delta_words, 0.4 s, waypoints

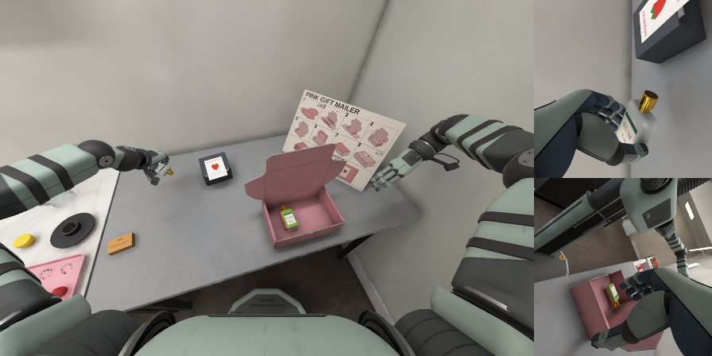R 370 456 335, -31 95 2, -77 -24 -59, 69, tips 12 -1 105, 18 80 105, 3 80 105, -11 81 102. L -415 520 453, -38 92 14, -34 0 -94, 41, tips 13 -12 105, 18 -65 105, 3 -66 105, -10 -63 102. Base. Head 0 52. Camera 1452, 0 79 61, 100 0 0

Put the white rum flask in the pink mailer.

R left 2 away 2 tipaway 0 open 1t500500500i500500500m501500500r500500500 L left 2 down 1 away 1 tipaway 0 close 15t500480496i500511498m500507499r499501500 B489483521
